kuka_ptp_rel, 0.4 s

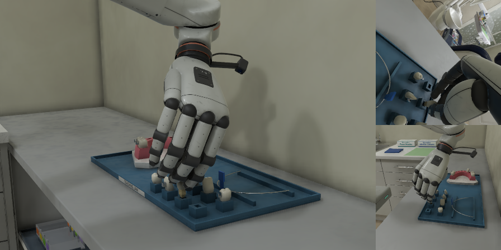R joints -1 23 89 -65 114 63, 541 -89 926, -31 15 -94, -22 -97 -9, 6, tips 21 50 177, 30 83 179, 6 71 178, -18 72 173, -39 75 155. Torso joints 406. Base. Camera 154 -773 1159, 49 85 -19, 86 -51 -2

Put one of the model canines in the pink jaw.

PTP_REL {A1 0.06, A2 -0.86, A3 -1.95, A4 -2.14, A5 3.66, A6 -3.35}
GRIP(0.0)
